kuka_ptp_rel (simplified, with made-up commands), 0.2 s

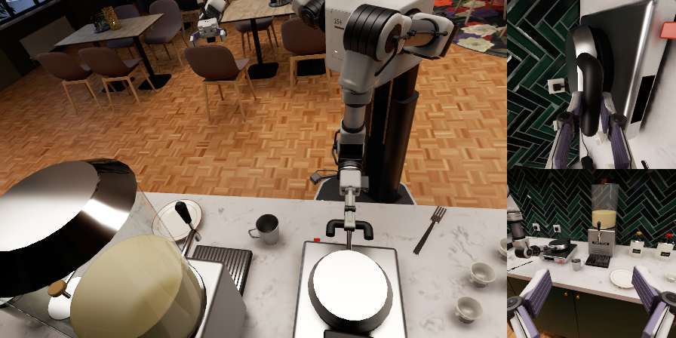R joints 163 53 114 56 -45 48, 545 -283 422, 49 87 -7, 87 -49 2, 96. L joints 118 11 120 -144 -73 87, 578 438 130, 65 65 -38, -27 -27 -92, 21. Torso joints 767. Camera 925 756 789, -28 -68 -68, -83 53 -19

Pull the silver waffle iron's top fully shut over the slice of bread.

R: PTP_REL {A1 -0.07, A2 -0.08, A3 -0.04, A4 0.08, A5 -0.07, A6 -0.04}
L: PTP_REL {A1 -1.23, A2 -0.39, A3 -0.44, A4 0.00, A5 -0.79, A6 0.59}
L: GRIP(14.2)
